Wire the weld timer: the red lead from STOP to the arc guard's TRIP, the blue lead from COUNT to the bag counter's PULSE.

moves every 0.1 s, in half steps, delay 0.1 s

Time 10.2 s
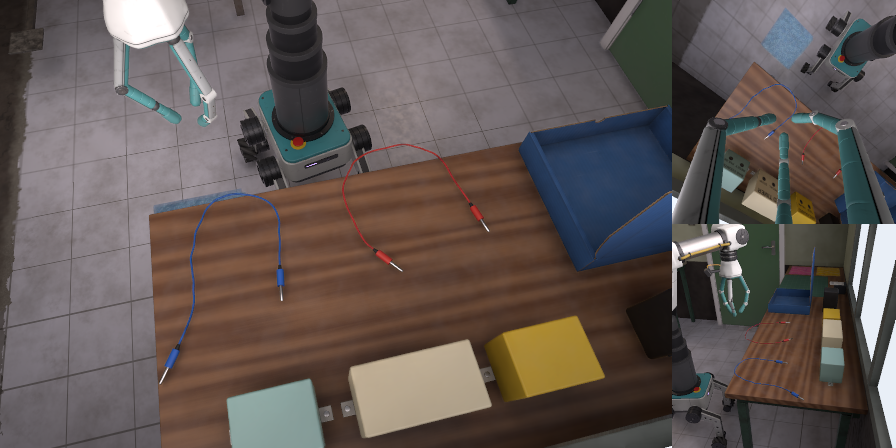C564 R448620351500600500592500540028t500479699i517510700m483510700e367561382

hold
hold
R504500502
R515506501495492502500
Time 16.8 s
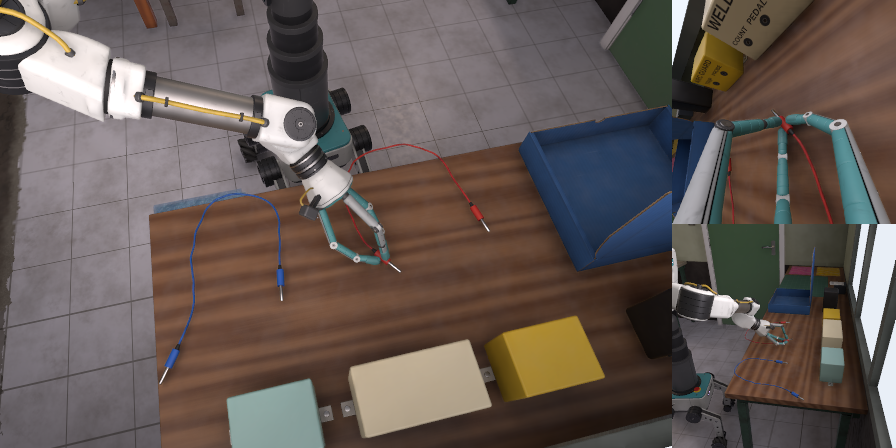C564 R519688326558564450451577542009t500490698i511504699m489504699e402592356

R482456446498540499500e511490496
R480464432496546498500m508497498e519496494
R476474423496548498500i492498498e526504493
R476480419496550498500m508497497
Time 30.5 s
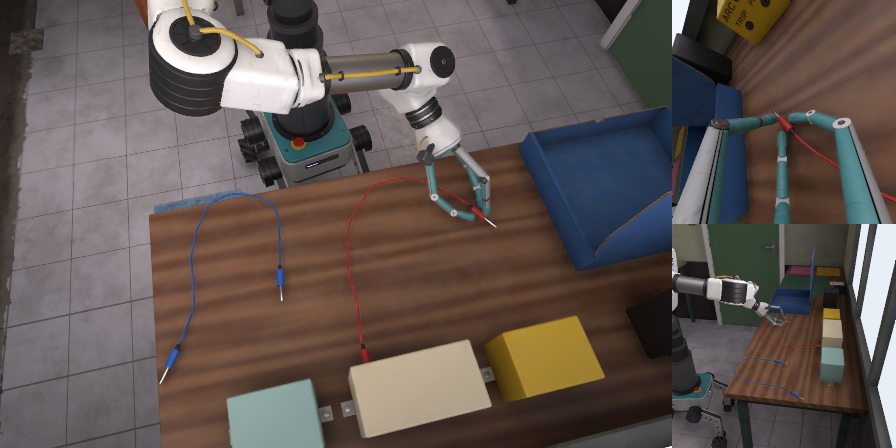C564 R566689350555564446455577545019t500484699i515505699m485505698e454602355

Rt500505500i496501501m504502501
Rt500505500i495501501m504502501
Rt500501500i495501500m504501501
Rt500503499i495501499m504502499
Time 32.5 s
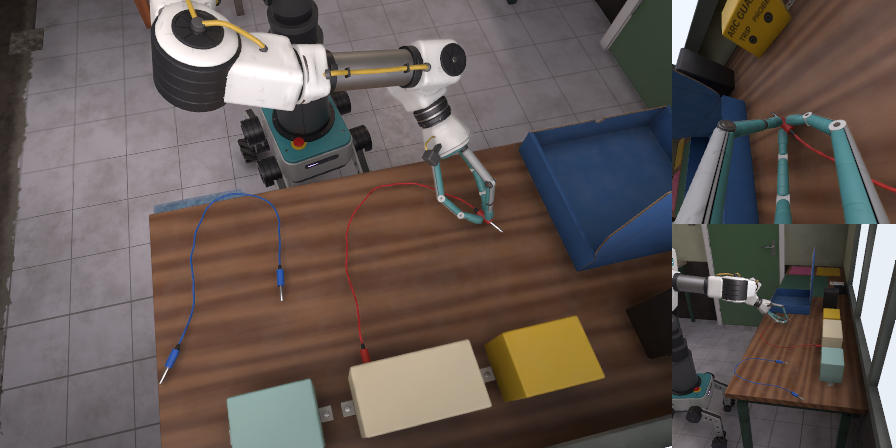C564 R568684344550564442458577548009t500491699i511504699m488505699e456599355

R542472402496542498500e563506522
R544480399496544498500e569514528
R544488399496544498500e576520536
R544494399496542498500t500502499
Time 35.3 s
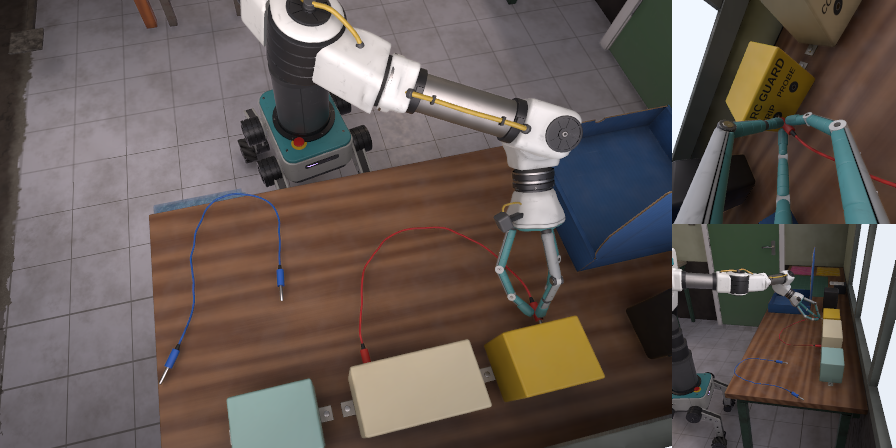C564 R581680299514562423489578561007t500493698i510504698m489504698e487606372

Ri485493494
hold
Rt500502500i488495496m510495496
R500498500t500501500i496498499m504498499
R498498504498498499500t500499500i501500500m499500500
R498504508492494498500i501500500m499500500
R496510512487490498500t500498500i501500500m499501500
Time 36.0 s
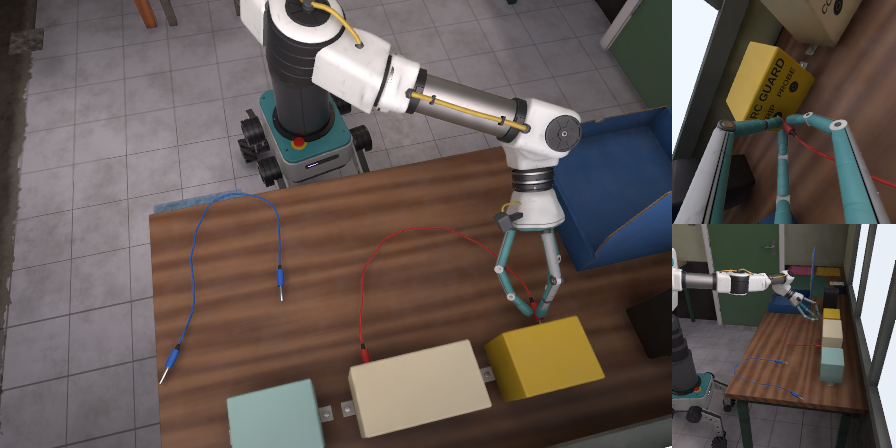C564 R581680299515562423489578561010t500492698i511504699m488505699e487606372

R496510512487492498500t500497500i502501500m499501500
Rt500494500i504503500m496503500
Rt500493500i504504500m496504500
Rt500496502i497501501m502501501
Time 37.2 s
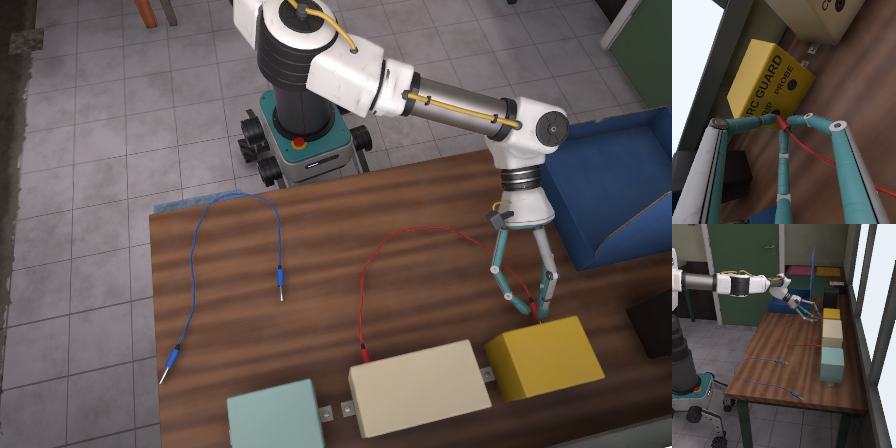C564 R581681300518557420487582556014t500483699i510506699m490506700e485606370

Rt500525490i466481481m533481482
hold
R502494501t500522491m532482482
R501492498i467481481
R502492492t500521492
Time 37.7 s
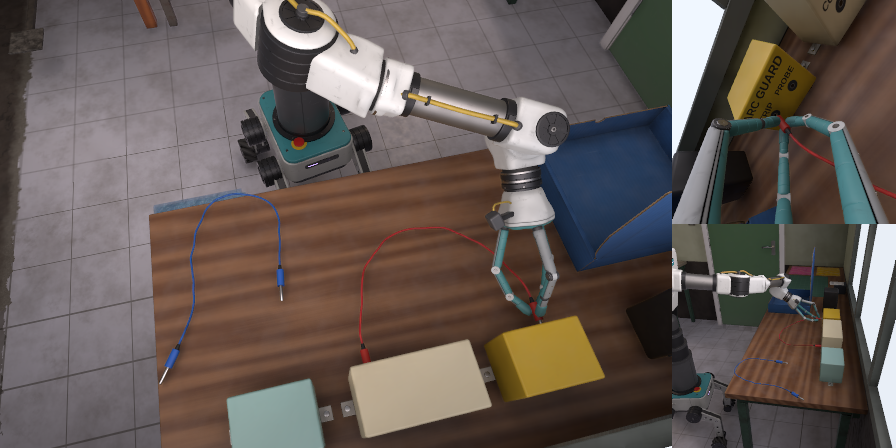C564 R581681300518557420487582556008t500488697i508505699m492505699e485606370

R503492486
R504492478
R505494471
R505494467t500517494m532479482
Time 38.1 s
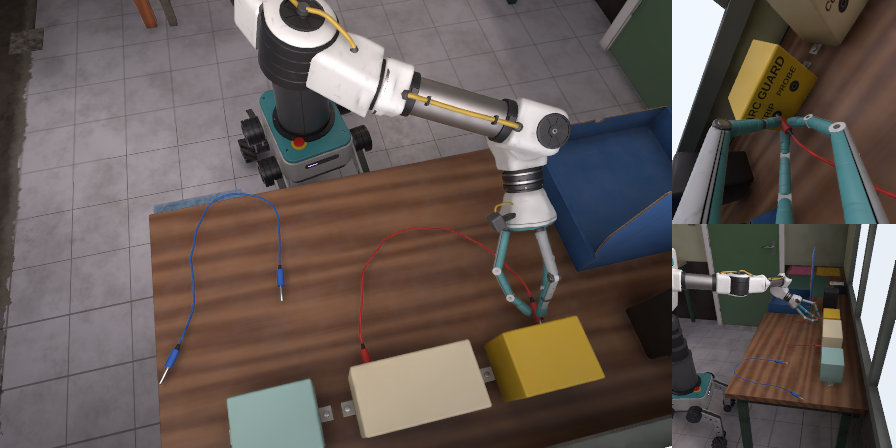C564 R581681299518558420487582556008t500490696i508507699m492507699e485606370

R507494463t500518493i467478482m531479483
R503494466498500499500
R504496469
hold
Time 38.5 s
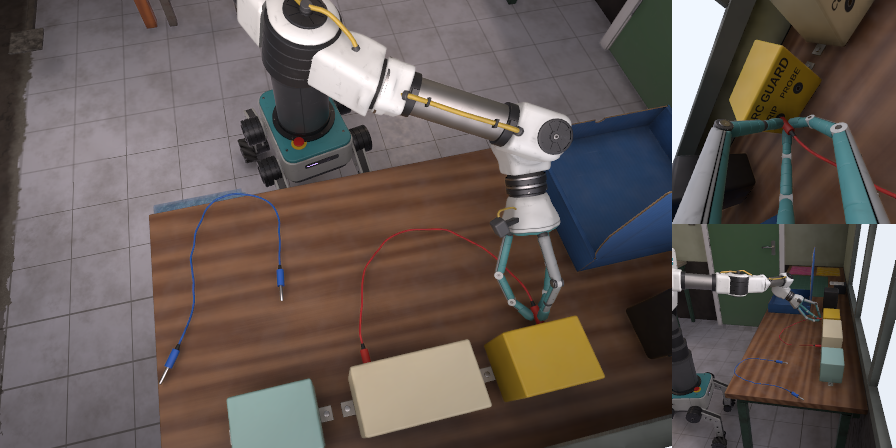C564 R582681296518558421487581557008t500493695i508509699m493510699e486607371

hold
R501496485
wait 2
R504496479
R504496475
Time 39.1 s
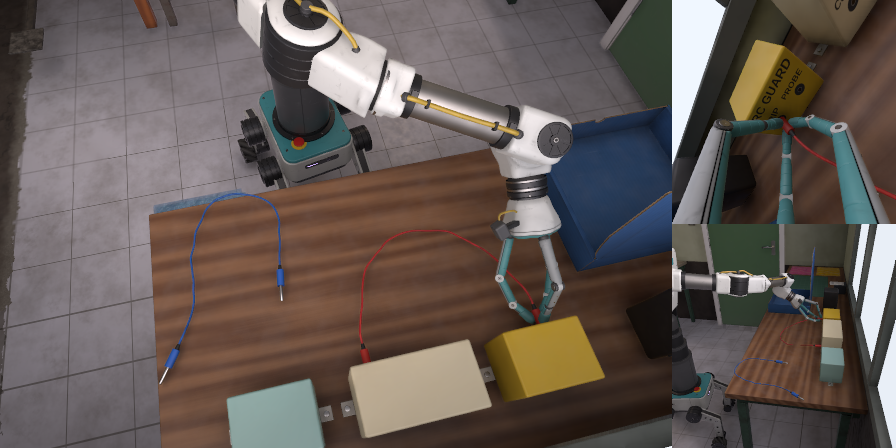C564 R582681296518558421487581557008t500493695i508509699m493510699e486607371

R504496475
R504496475
hold
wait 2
R499500493
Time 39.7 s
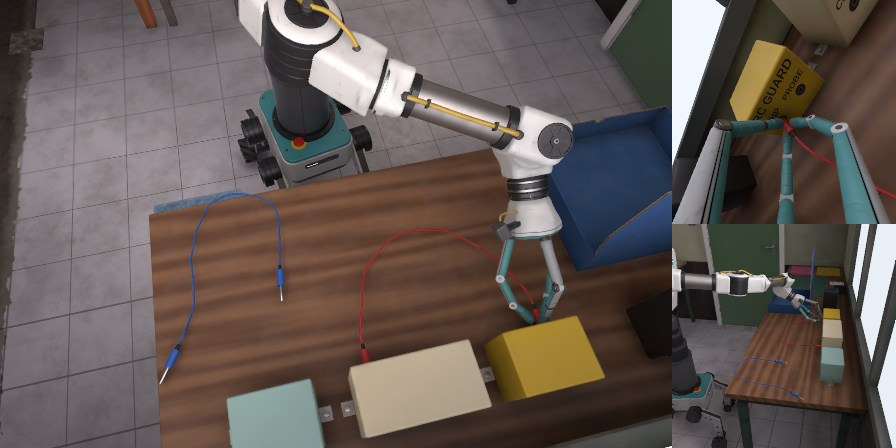C564 R582681295518558421487581557009t500494695i509510699m493511699e487607372

R496502509
R494502513
R496502512
R497498510t500519492i467480482m531480483
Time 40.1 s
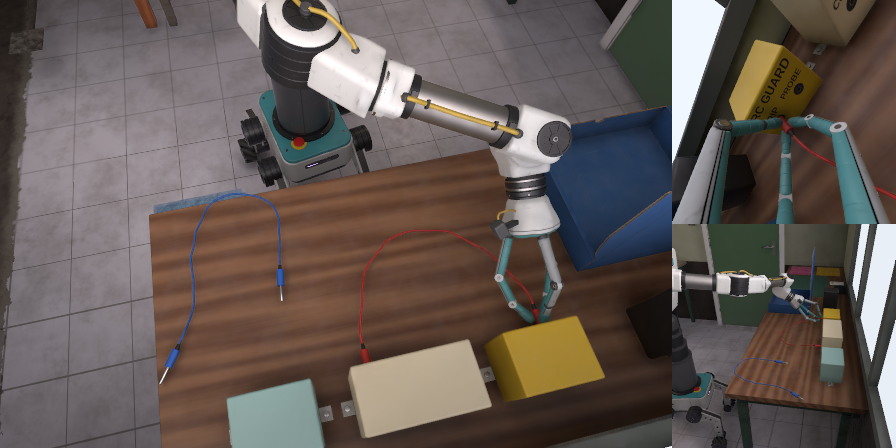C564 R582681296519558420487582556008t500491696i508507699m492508699e486607371

R498498508i468481483m531482483
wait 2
R500496504t500516494i476486489m524487489
Rt500506498i492495497m508495497
R501496503t500499500i501500500m499500500
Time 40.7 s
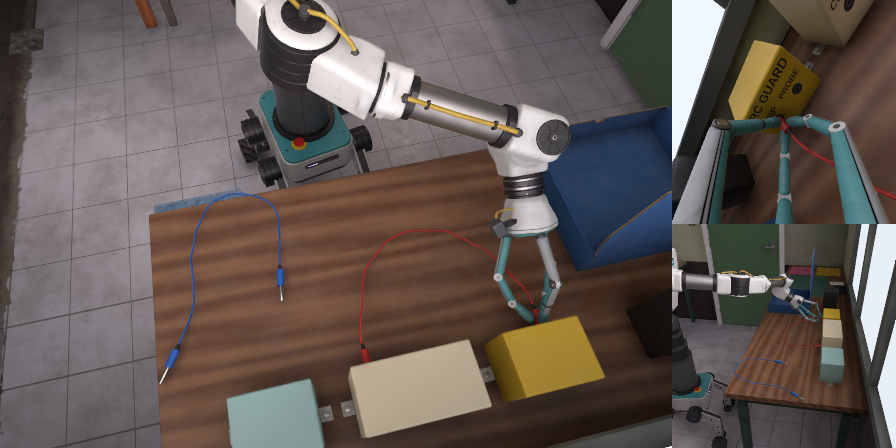C564 R582681297519557420487582556008t500489696i508506699m492507699e485607370

R499494502t500499500i501500500m499500500
R499488502t500499500i501501500m499501500
R500480504t500501499i499500499m501500499
R496464516t500497500i502501499m498501499
R493454532t500498500i502501499m498500499
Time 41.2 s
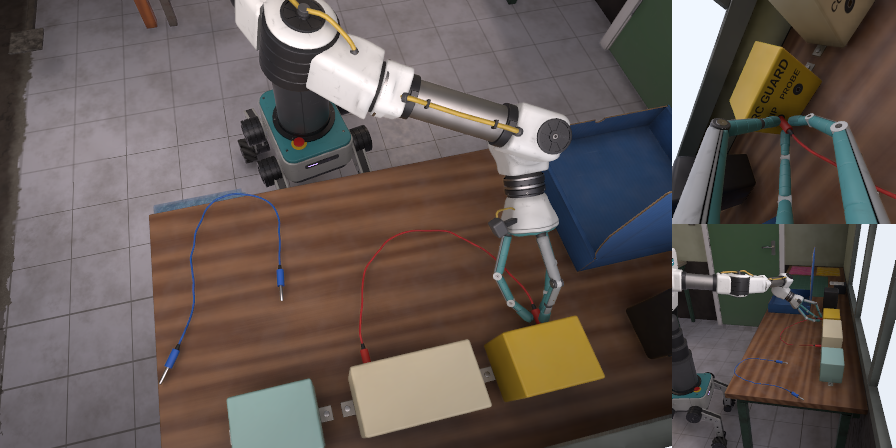C564 R582680297519557420487582556014t500487696i511508700m489509700e485606370

R482452545t500499500
R475462550t500499501i504502500m496501500
R479476539t500497502i505501500m496501500
Rt500496503m496501501
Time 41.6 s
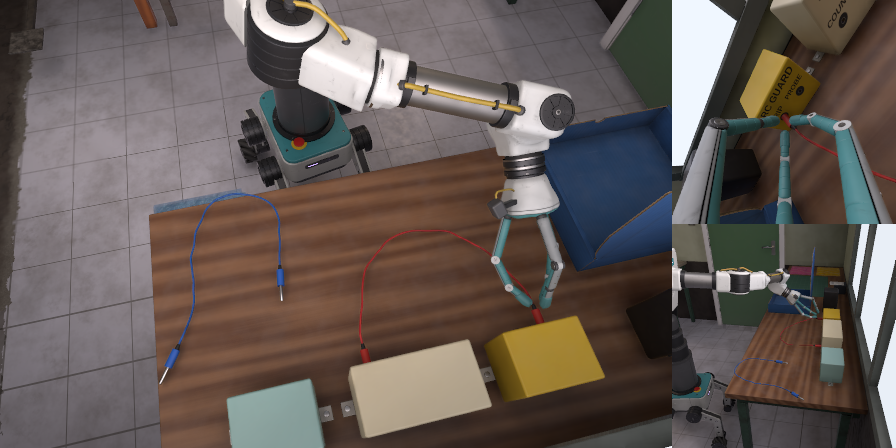C564 R580674302519557420487582556019t500485697i514510699m486509699e481602367

Rt500496502
hold
hold
hold
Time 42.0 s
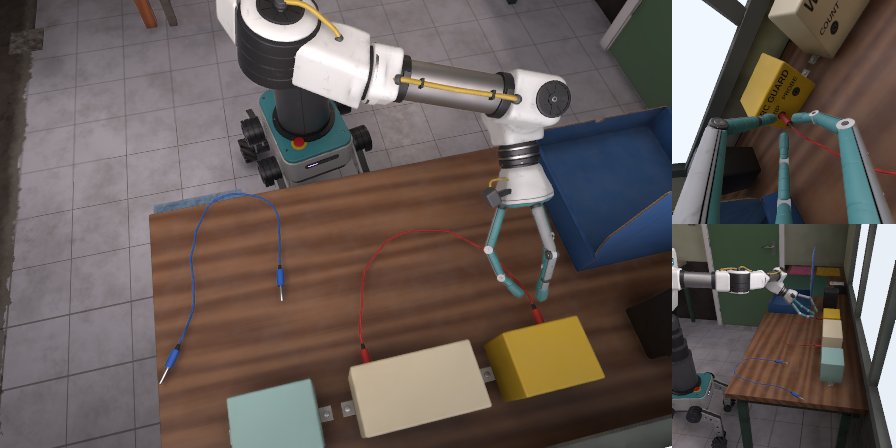C564 R578672305519557420487582556027t500480699i518510699m482511700e479601366

R472494511
R443492521502502501500e453482472
R405492529e423474457
R381490533502504501500
R367494534504504502500
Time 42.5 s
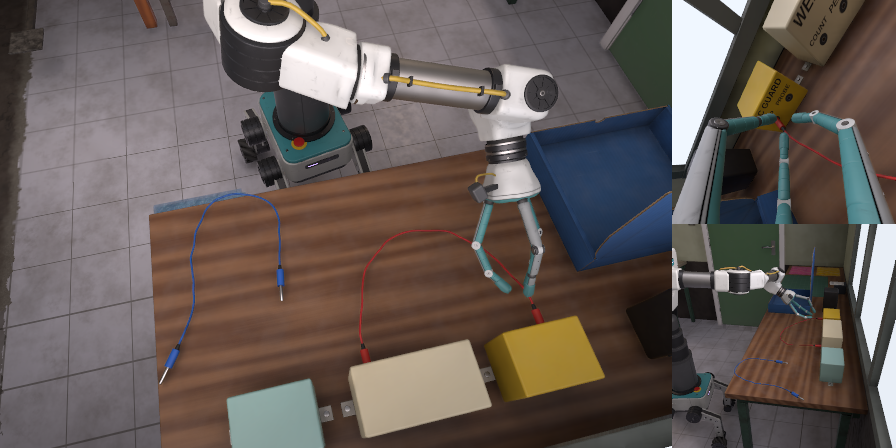C564 R571672307518557420487582556027t500480699i518510699m482510700e473598362

R361492534504506502500
R358494534504506502500
R357494532504506502500
R357494532e384478478
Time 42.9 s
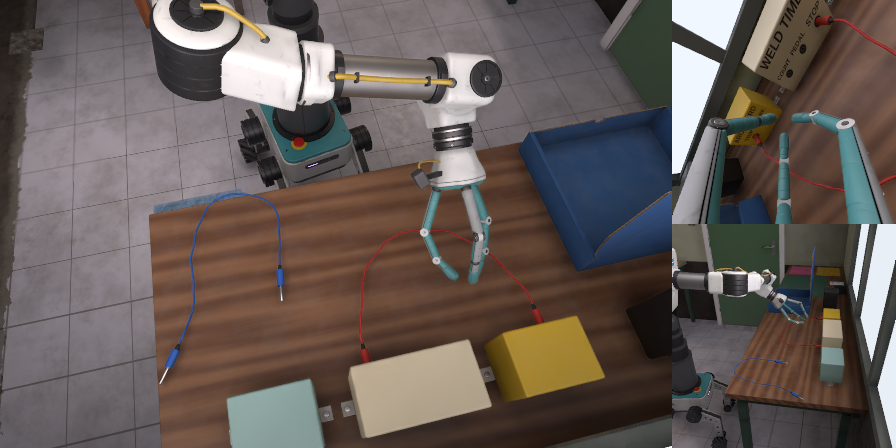C564 R549671312516559421488581558027t500480699i518510699m482510700e455594355

R358496530504504502500e383478484
R359496528504506502500e382480491
R357498527504506502500e379484496
R357500527504506502500e374488502
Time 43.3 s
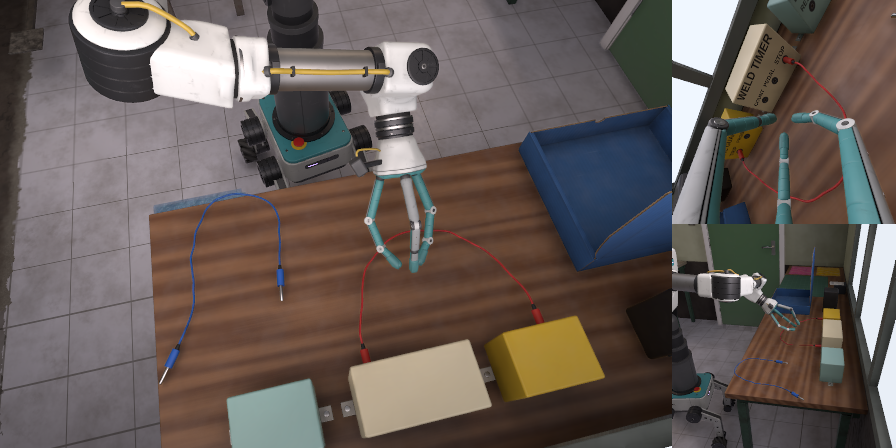C564 R526671316515560421489580559027t500480699i518510699m482510700e436591352

R358502525e375488509
R359504524504504502500e373490517
R359508524504506502500e368494524
R357514523e363498533
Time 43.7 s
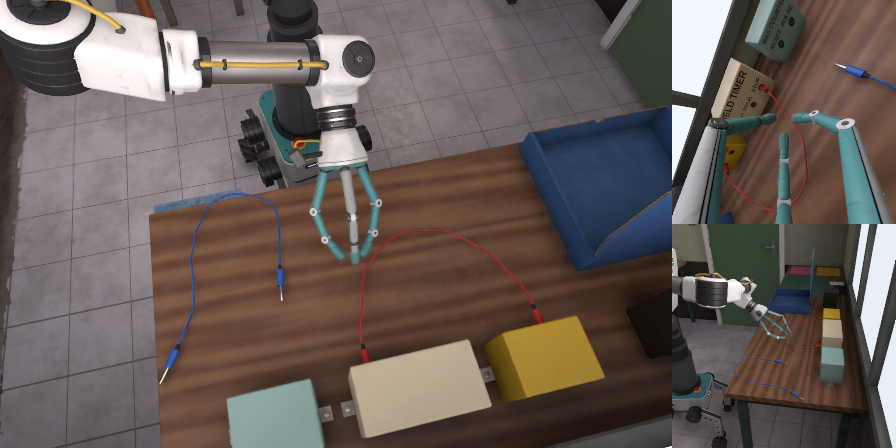C564 R503671320513561422490579561027t500480699i518510699m482510700e416588353

R362518521504506502500e367502539
R376526516504506502500e381508541
R395532513e400510540
R425536507502504501500
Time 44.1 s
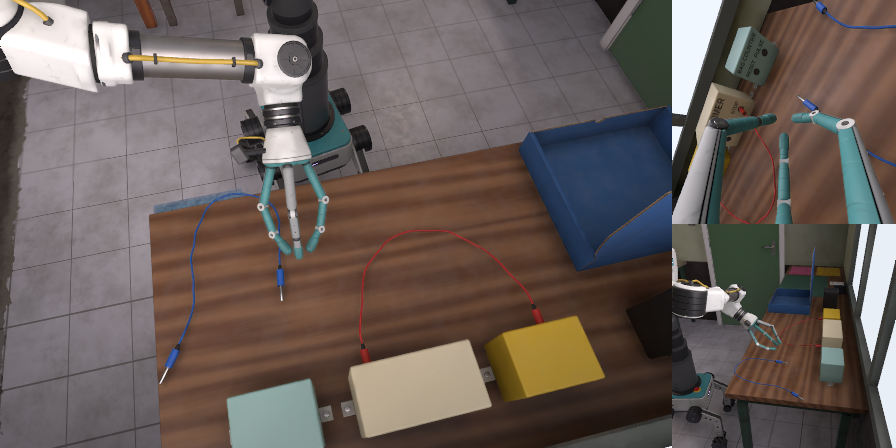C564 R480674323510563423492578563027t500480699i518510699m482510700e395588358

R451536505
R474526503
R488514501
R497506501
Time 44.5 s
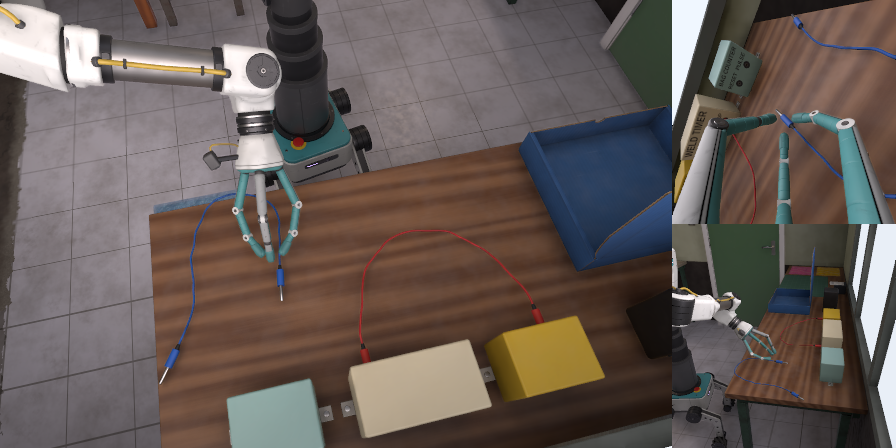C564 R470680323509564424493577563028t500480699i518510699m482510700e387591362

hold
hold
hold
hold
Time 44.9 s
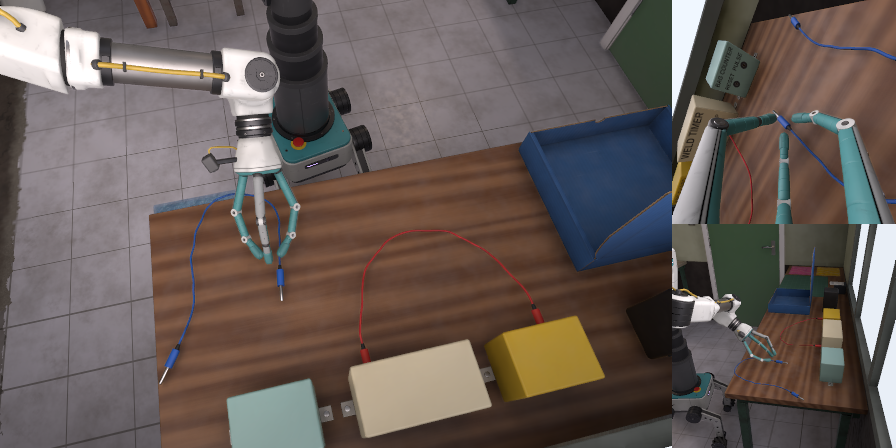C564 R469681323509564424493577563028t500480699i518510699m482510700e386591362

R512508486
R521520470
R525532463
R520536468
R512534479e513512493
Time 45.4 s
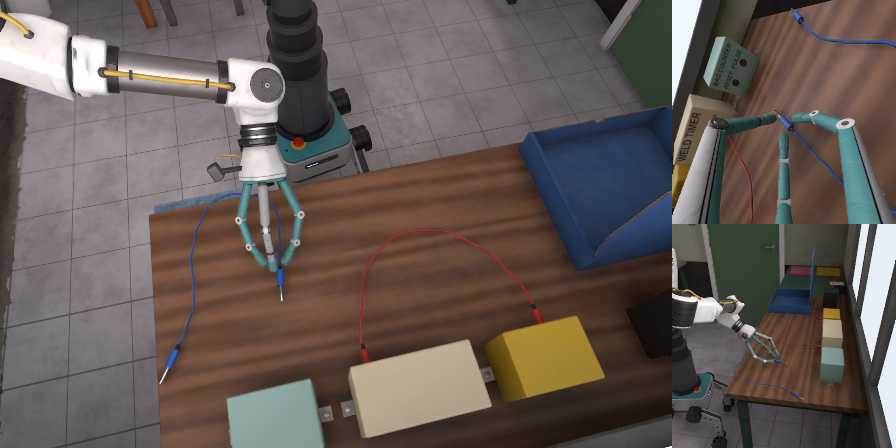C564 R472684320509564424493577563028t500480699i518510699m482510700e389593361

R507526490
R504516497
Ri500501501
hold
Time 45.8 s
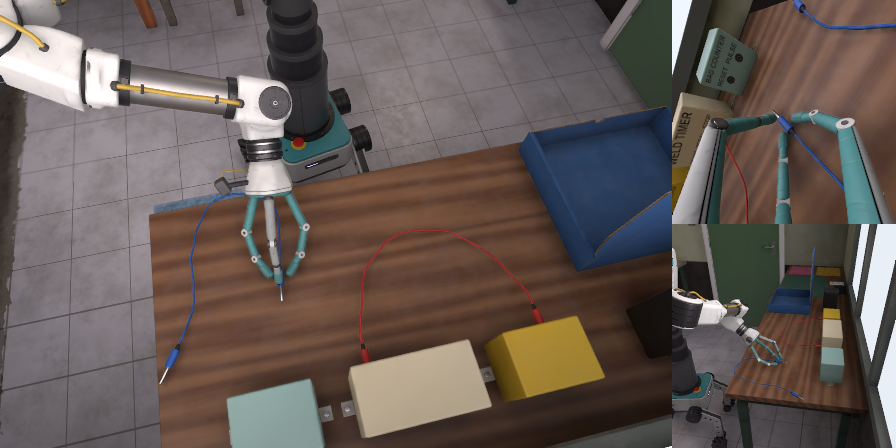C564 R473689317509564423493577563026t500480699i518508698m483508699e392595360

Rt500503500i499502501m502502501
Rt500505500i496501501m504501501
R501504503t500505500i496501501m504501501
Rt500505500i496501501m504500501
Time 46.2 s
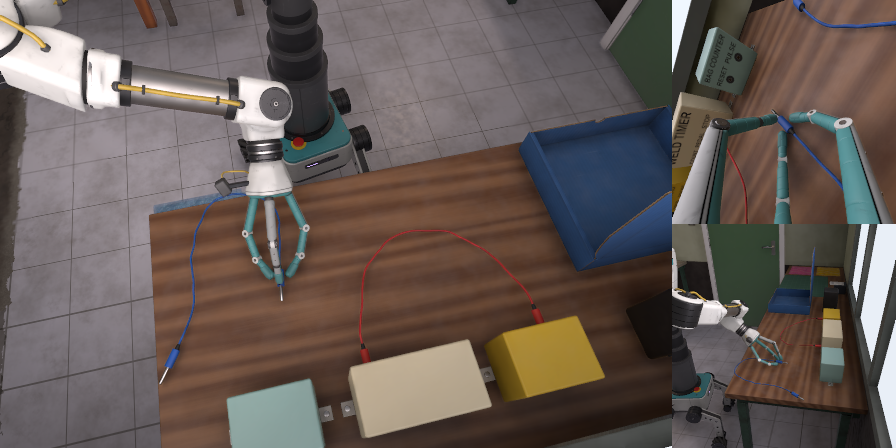C564 R473689317509564423493577563020t500483699i516506699m485506699e392595359

Rt500505500i496501501m504500501
Rt500505500i495501500m505500500
Rt500505500i499503500m501502500
Rt500503499i495500499m505500499
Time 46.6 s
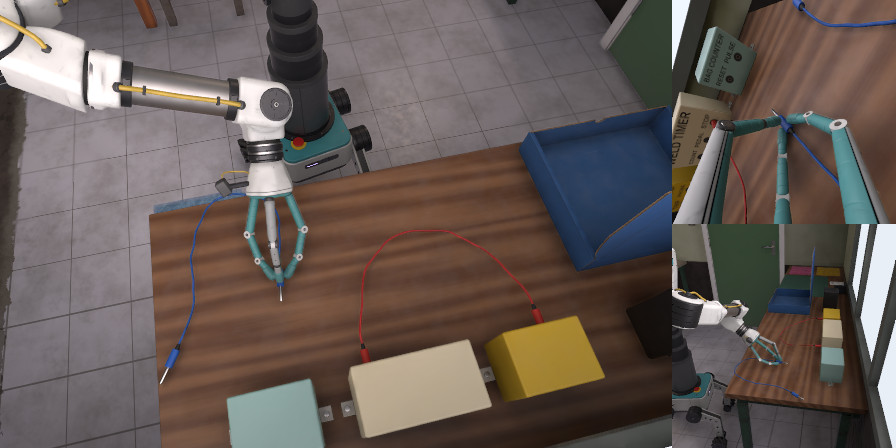C564 R473689317509564423493577563011t500489700i512504699m489504700e392595359

Rt500505497i491498497m509498497
R500502504
R500502504t500504498
R499504506t500504499i493499498m507498498
hold
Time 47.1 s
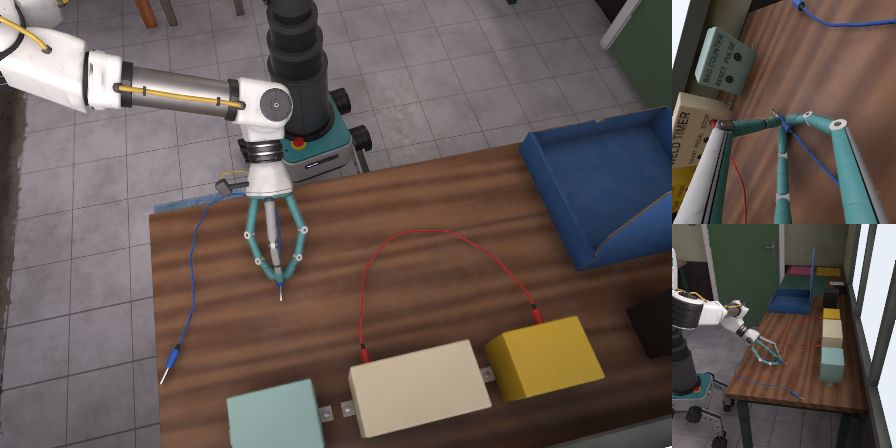C564 R473689317509564423493577563009t500490699i511503699m490503699e392595359

hold
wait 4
R500486504
R504466504
R519432503e493464501
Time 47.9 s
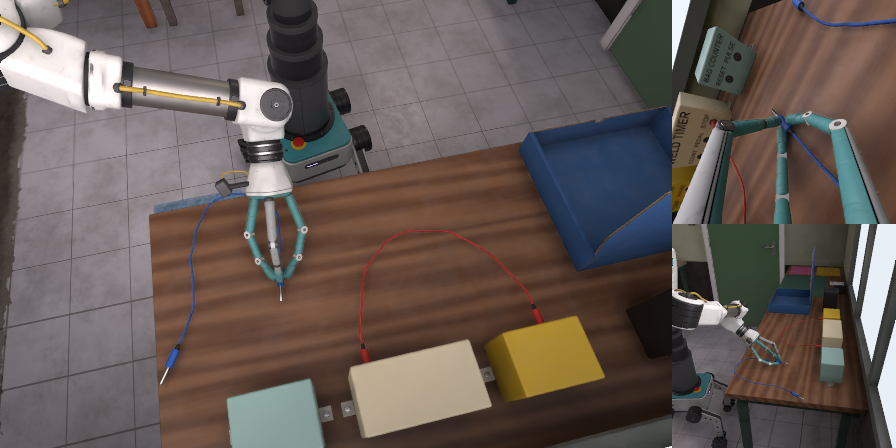C564 R473689317509564423493577563009t500489699i511503699m489503699e392595360

R539408497500498500500i493497498m508498497e506452496
R567408491500496500500e533454487
R594424486498494499500e563462477
R614446481498492499500i492497497
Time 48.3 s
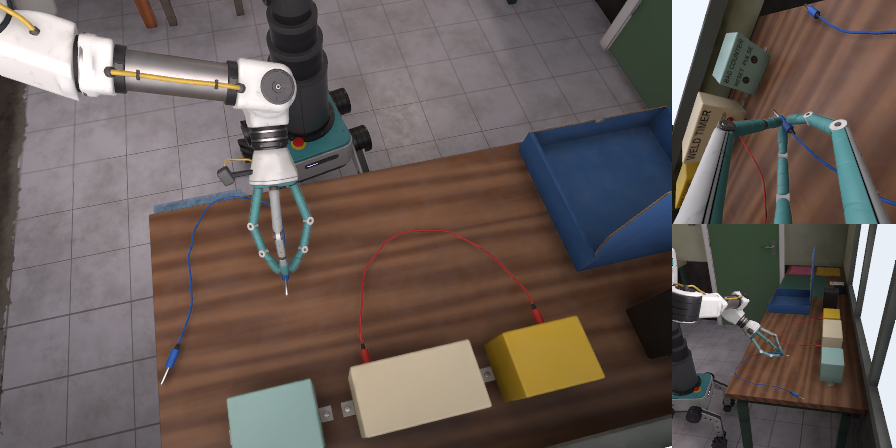C564 R478678316510564424492577563009t500491699i512504699m490504699e393589359

R625464477497492501500t500502499
R631478475496492500500
R631490474e610506476
R632502472496494498500i492498498
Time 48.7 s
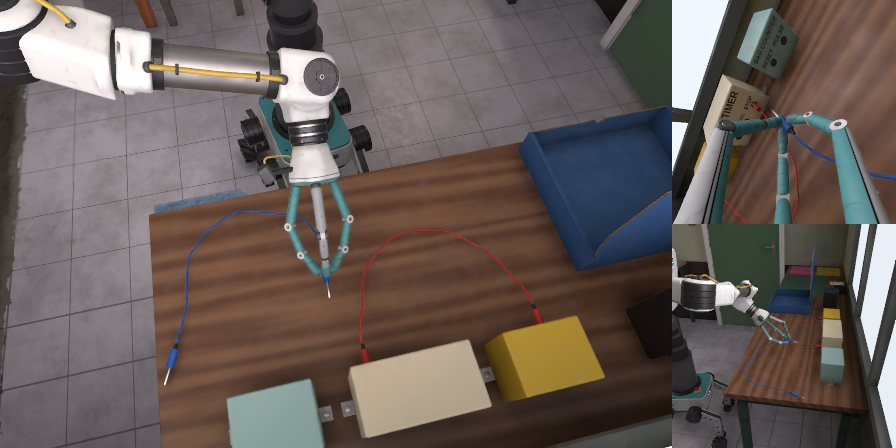C564 R497671312512563423490578562009t500491698i512504699m490504699e409587354

R630508468498494499500
R627516465498492499500
R621522459496492498500e599528498
R606532457
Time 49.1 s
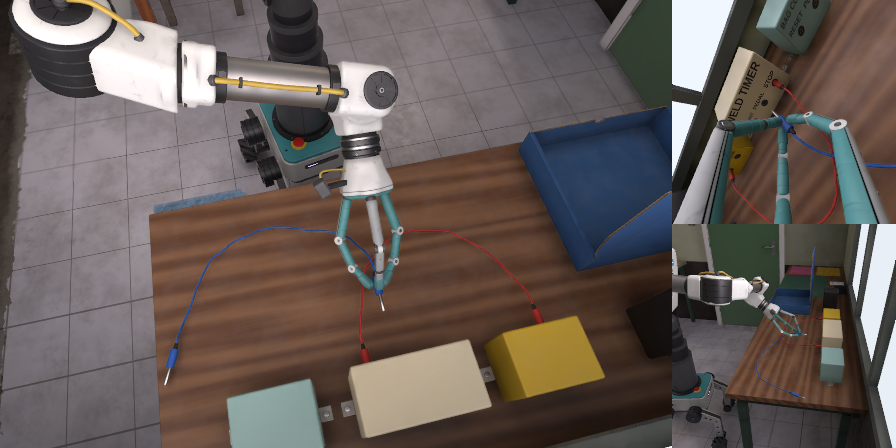C564 R518672307515562423488578561009t500491698i512504699m490504699e427589352

R588534457496494498500t500502500
R561532463
R537526471i491498497
R518518482
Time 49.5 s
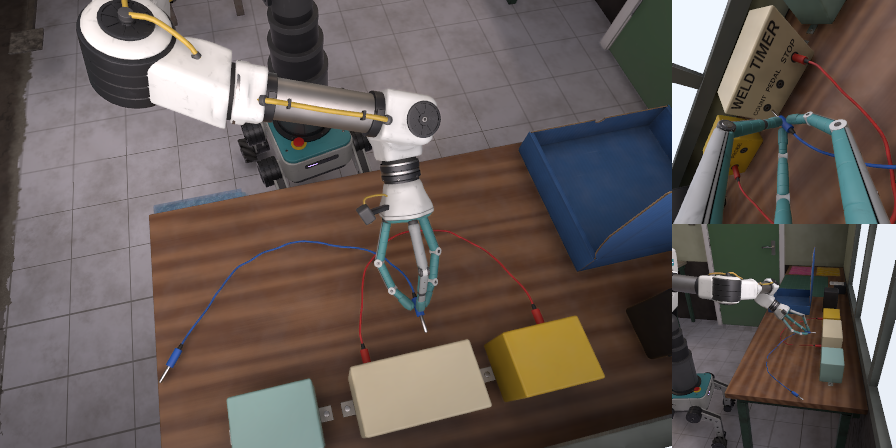C564 R533678300517561423486579559009t500491699i512504699m490504699e440594352

R509510491
Ri492498497
hold
hold
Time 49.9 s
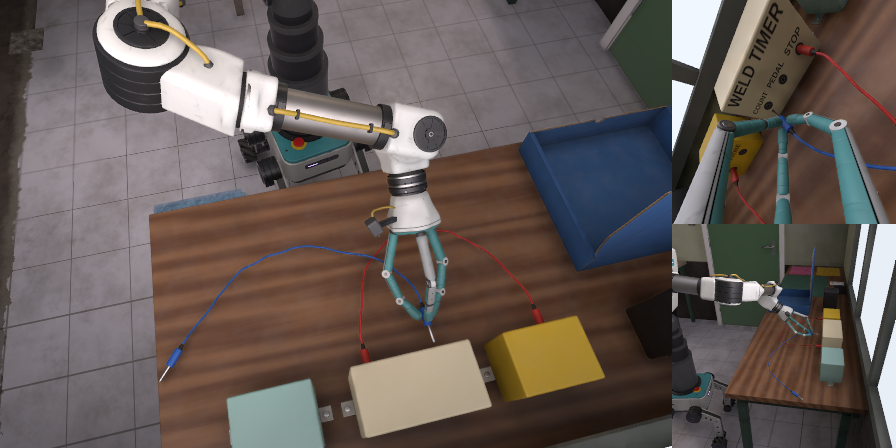C564 R536680297518561423486579559009t500491699i511504699m490504699e442596352

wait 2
R499498502
hold
R499498502
hold
Ri492497497
hold
